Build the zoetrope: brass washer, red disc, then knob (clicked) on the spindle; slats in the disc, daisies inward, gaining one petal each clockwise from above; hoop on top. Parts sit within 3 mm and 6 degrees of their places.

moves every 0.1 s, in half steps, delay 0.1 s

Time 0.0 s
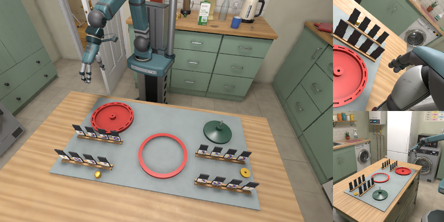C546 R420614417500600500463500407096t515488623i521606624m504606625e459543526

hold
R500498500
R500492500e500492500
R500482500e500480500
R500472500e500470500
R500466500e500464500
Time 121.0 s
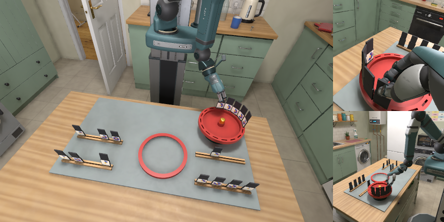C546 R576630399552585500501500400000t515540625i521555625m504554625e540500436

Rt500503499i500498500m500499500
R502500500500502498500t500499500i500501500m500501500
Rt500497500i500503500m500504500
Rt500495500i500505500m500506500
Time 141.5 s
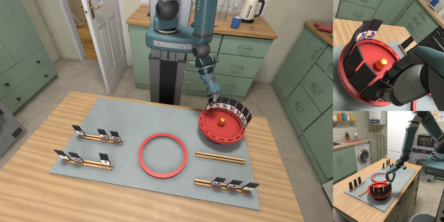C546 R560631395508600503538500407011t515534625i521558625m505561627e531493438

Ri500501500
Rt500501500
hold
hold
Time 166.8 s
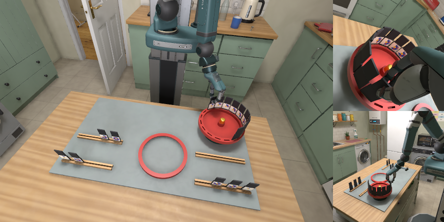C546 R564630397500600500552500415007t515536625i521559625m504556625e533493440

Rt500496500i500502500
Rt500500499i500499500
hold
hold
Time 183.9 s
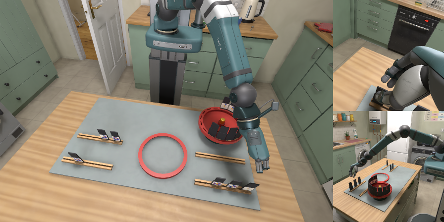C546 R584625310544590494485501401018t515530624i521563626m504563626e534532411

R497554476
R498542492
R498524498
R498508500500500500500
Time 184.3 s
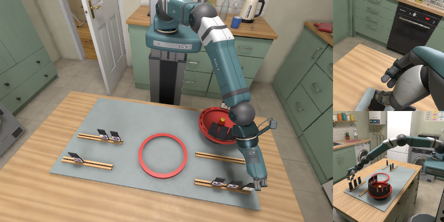C546 R584636303544590493484500401018t515530624i521564626m504563626e535547407

R500500500
R500500500
hold
R500502498
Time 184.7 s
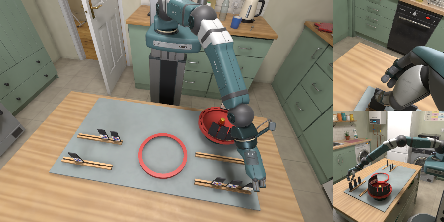C546 R584637303543590493484500401018t515530624i521564626m504563626e535548407

R500510496
R498520494
R498530494
R498534496t500505500i500494500m500495500
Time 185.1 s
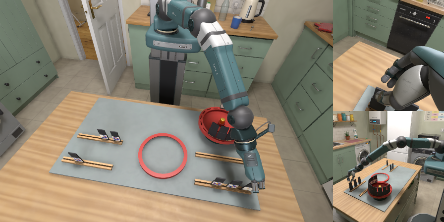C546 R584640302543590493484500401018t515530624i521564626m504563626e535553407

R500530498
R500524500i500494500m500494500
R500516502t500504500i500494500m500494500
Rt500504500i500494500m500494500
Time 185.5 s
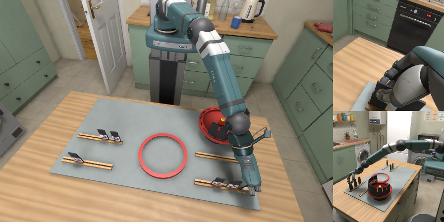C546 R584646302543590493484500401009t515534624i521558626m504559626e535557407

Rt500504500i500493499m500494499
R498496500t500504500i500495499m500495499
R498480500t500503499i500497499m500499499
R500458500t500507497i500496498m500499499
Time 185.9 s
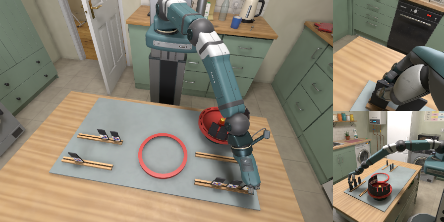C546 R584646302543590493484500401001t515537625i521553626m504552626e535556407

R500428502t501511496i500493497m500498499
R500406504
R498392510m500496499
R497388520m501496498
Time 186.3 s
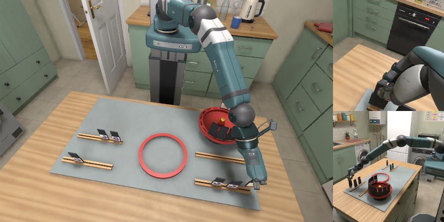C546 R584630302544590493484500401000t515538624i522552625m504553626e534540408

R495388532500498500500
R495394546
R492408564500496502500
R491424580500496502500
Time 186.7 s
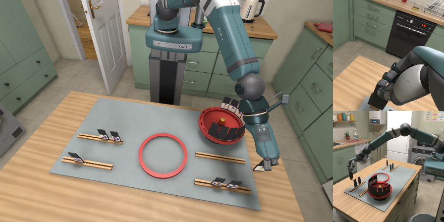C546 R582607310544590492485499401000t515538624i522552625m505553626e532517417

R489448596500496500500
R487472608500494500500
R486496615500494502500
R486514615502494502500
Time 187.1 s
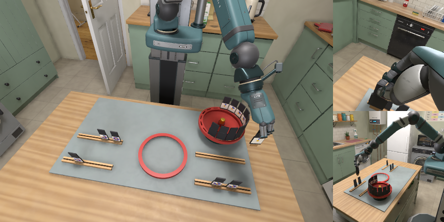C546 R580598328544589492487498401000t515538624i522552625m505553626e529502427

R488522616502492502500
R488522616500492500500
R488522616500492500500
R488524614500492500500
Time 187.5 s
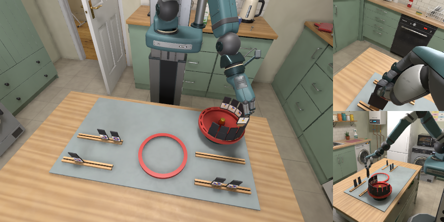C546 R577601352544590494492497400000t515538624i522552625m505553626e527492438

R488526614500490500500
R488526614500490500500
R488526614500490500500t502510497
R488530612500490500500
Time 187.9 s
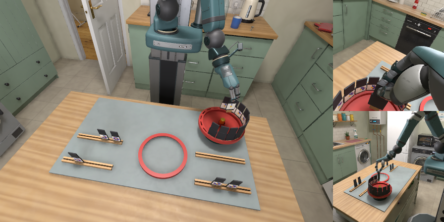C546 R573606376544590496498496400000t515538624i522552625m505553626e526486447

R489534600500488500500
R493538584500490500500
R496546554502494500500
R499552526
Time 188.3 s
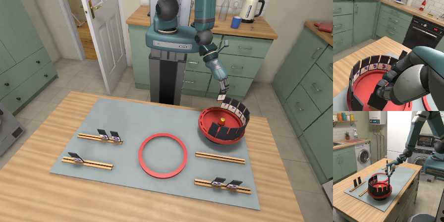C546 R570613397545590498505495400000t516538624i522552625m505553625e527485450

R502550508502498500500
R502542502
R500524502
hold
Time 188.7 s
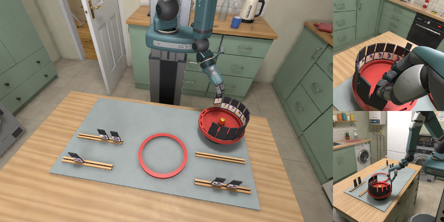C546 R570623400544590499507496400000t516538624i522552625m505553625e533492442

R500500500
hold
R500500498
R504500492496494504500
R506502486494490508500
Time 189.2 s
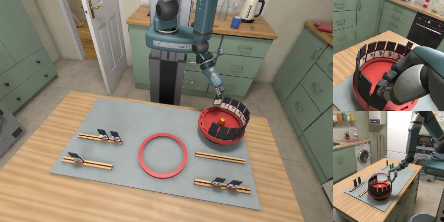C546 R571624400544590499507496400000t516538624i522552625m505553625e534493441

R504502490
hold
R500502500
R500504500
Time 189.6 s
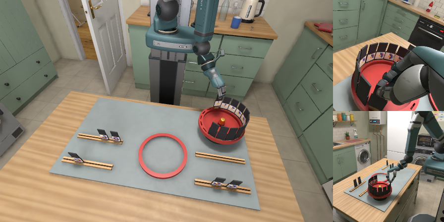C546 R571624398541591499511494401000t516538624i522552625m505553625e534493441

R500508500
R500510500
R498512500
R498512500
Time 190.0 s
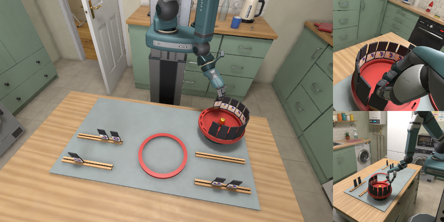C546 R571625398541591499511494401000t516538624i522552625m505553625e535494440

R500508500
hold
hold
hold
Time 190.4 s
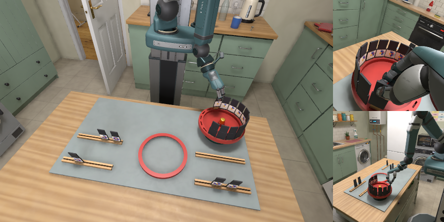C546 R571627398541591499511494401000t517538624i522552625m505553625e536495438

R500492498
R500484498
R498480500
R498480500
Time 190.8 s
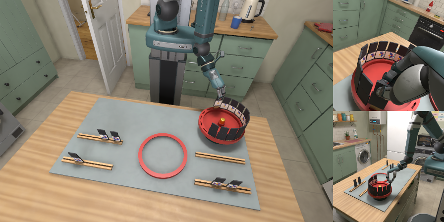C546 R571625398541591499511494401000t517538624i522552625m505553625e535494440

R500486500
hold
hold
hold
R498506500502504498500
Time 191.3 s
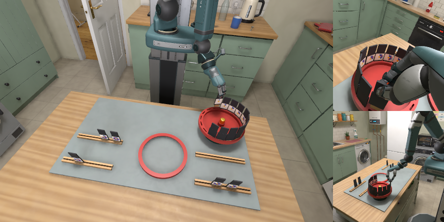C546 R571623398541591499511494401000t517538624i522552625m505553625e533492442

R496514502504506496500
R496516500502504496500
R498514500500502498500
R500512500
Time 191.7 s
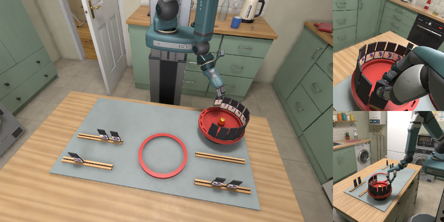C546 R571625398543590499508495400000t517538624i522552625m505553625e535494439

R500512500
R500512500
R500510500
hold
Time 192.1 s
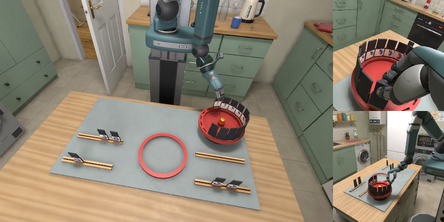C546 R571627398543590499508495400000t517538624i522552625m505553625e536496438

hold
hold
R498508500
R498514500500498502500
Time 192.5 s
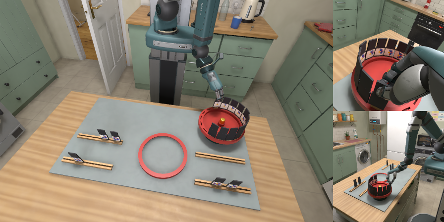C546 R571628398543590499508495400000t517538624i522552625m505553625e536496437

R496510498500496506500
R492502498502494510500
R486498498502492514500
R484498497503488518500
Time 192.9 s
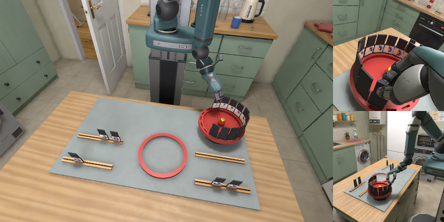C546 R569630398537593501512496401000t517538624i522552625m505553625e535496437

R484500495501488518500
R486500494501488516500
R488500494500492512500
R492500496502494508500t500508497i499496498
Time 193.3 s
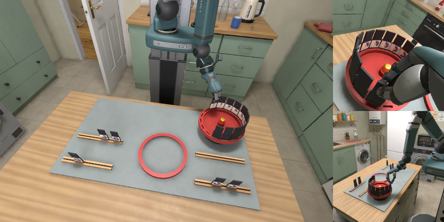C546 R566630397526596504521499402000t517538624i522552625m505553626e533494438

R494500498t500503499i500499499m500499499
R496500498500498502500t500499500i500501500m500501500
Rt500497500i500503500m500503500
Rt500495500i500505500m500505500
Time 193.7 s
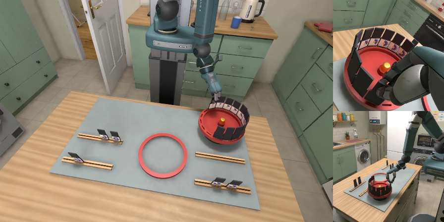C546 R565630397524597505522500403002t516537624i522553625m505555626e533494438

R500500500t500492500i500510500m500509500
Rt499495500i500508500m500507499
Rt499498500
Rm500501500
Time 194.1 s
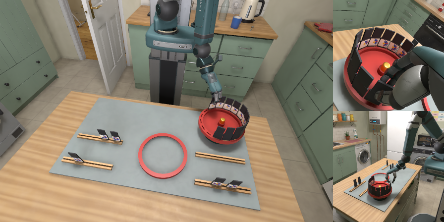C546 R565630397524597505522500403017t515530624i522562625m505563625e533494438

hold
Ri499500500
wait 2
R500482500
R498464500
R486458496500502502500
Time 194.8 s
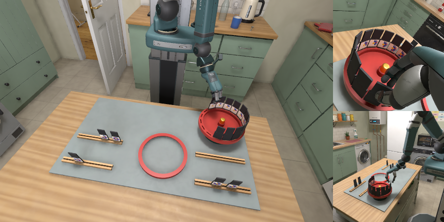C546 R565626397524597505522500402017t515531624i521563625m505563625e531491441

R470464489498504502500i500501500
R443476478498508506500
R417488469496512508500
R399498463496514510500
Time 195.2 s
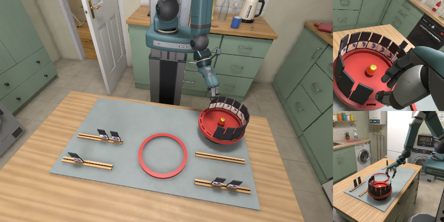C546 R554621393520598502517499401018t515531624i521563625m505563625e523487444

R391504459496516512500
R387508458496516512500
R387510458496516512500
R387510458498516514500
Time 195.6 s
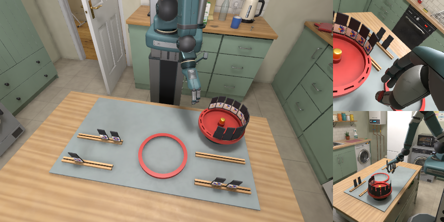C546 R535622386514599499507498400018t515531624i521563625m505563625e516487442

R385510458498514514500
R385510458498514514500
R385510458498514514500
R383510458500512514500
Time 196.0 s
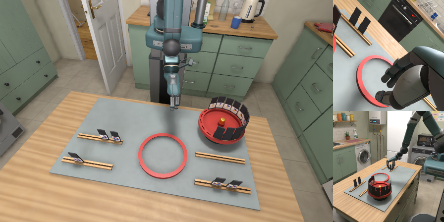C546 R509624376503600497496497400018t515531624i521563625m505563625e504490436

R385512458500512514500
R385510458500510512500
R385512460502508512500
R385512460502508514500
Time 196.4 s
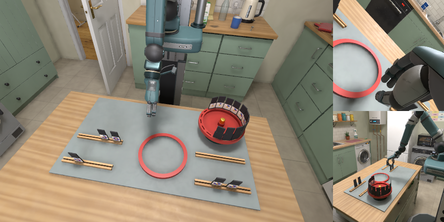C546 R488626368496600498489497401018t515531624i521563625m505563625e497492433

R385512460502506512500
R387514460502506512500
R391518459502504512500
R399524463502502512500
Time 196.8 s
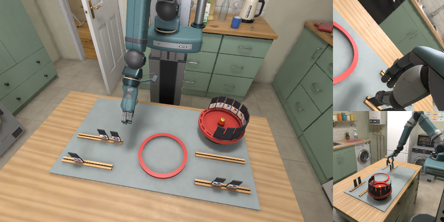C546 R463630359487599501485499401018t515531624i521563625m505563625e484500428

R415528471502502510500
R445532484502500506500
R476530493
R492520498
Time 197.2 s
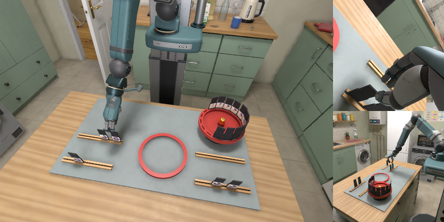C546 R451635355482598503484501401018t515531624i521563625m505563625e479506424

hold
hold
hold
R500512498500498502500
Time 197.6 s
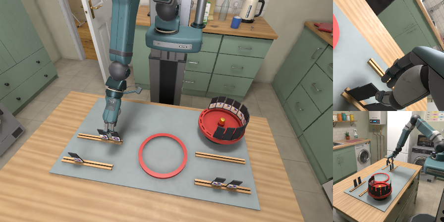C546 R450637355482598503484500401018t515531624i521563625m505563625e478508423

R502524496
R502532498
R500534498t500504500i500496500m500495500
R500532500
